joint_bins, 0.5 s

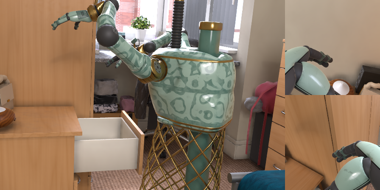R joints 142 51 51 141 47 52 -21, 412 -80 419, 38 70 -60, 87 -49 -2, 81, tips 13 -10 103, 18 89 104, 3 90 105. L joints 155 58 78 114 74 102 -47, 406 266 600, 79 -19 -59, -27 -96 -5, 81, tips 13 10 103, 18 -89 104, 3 -89 105. Torso joints 522. Camera -520 1329 653, 46 -86 -22, -87 -48 6

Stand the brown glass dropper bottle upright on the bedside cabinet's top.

128 128 128 128 128 128 128 255 128 128 128 128 128 128 128 128 128 121 128 123 148 132 126 133 245 128 124 129 128 132 129 128 130 128 128
